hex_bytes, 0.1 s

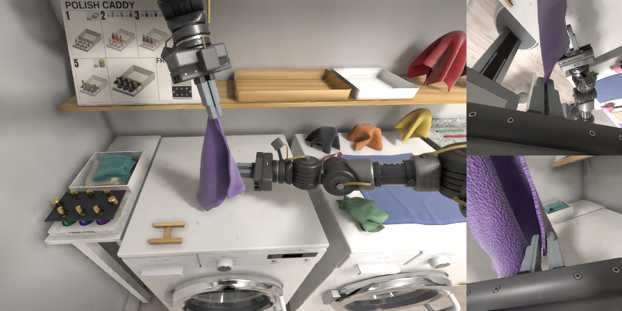R -8 407 401, -98 12 16, 16 0 99, 11. L -40 203 369, 26 92 -31, 76 0 65, 3. Base. Head -3 41. Camera 558, 0 66 75, 100 0 0

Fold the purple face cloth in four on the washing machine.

800800800800800800E62800800800800800800FFF800800800800800
